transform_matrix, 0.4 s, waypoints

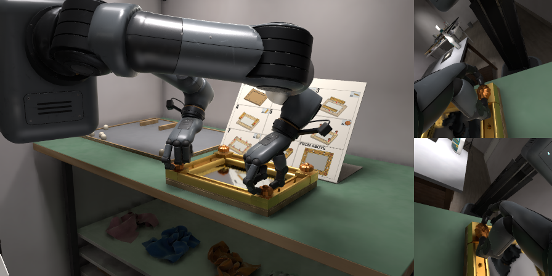R 470 -210 48, -1 -1 -100, -98 18 0, 15, tips 15 24 108, 26 68 108, 6 44 65, -13 41 58. L 391 45 47, -1 -1 -100, 80 60 -1, 16, tips 16 -24 108, 26 -69 108, 6 -44 65, -13 -41 58. Base. Camera -112 -860 393, 53 81 -25, 84 -55 1
right matrix: -0.179 -0.984 -0.007 0.470 -0.984 0.180 -0.012 -0.210 0.013 0.005 -1.000 0.048; gripper: 0.015; thumb: 0.015 0.024 0.108; index: 0.026 0.068 0.108; middle: 0.006 0.044 0.065; ring: -0.013 0.041 0.058
left matrix: -0.596 0.803 -0.006 0.391 0.803 0.596 -0.005 0.045 0.000 -0.008 -1.000 0.047; gripper: 0.016; thumb: 0.016 -0.024 0.108; index: 0.026 -0.069 0.108; middle: 0.006 -0.044 0.065; ring: -0.013 -0.041 0.058
base: 0.000 0.000 0.000

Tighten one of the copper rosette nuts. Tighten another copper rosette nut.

right matrix: -0.891 -0.453 -0.009 0.473 -0.453 0.891 0.001 -0.211 0.008 0.005 -1.000 0.046; gripper: 0.001; thumb: 0.020 0.041 0.101; index: 0.025 0.053 0.102; middle: 0.006 0.045 0.064
left matrix: 0.281 0.960 -0.005 0.385 0.960 -0.281 0.003 0.044 0.001 -0.006 -1.000 0.046; gripper: 0.002; thumb: 0.019 -0.041 0.101; index: 0.025 -0.054 0.102; middle: 0.006 -0.045 0.064
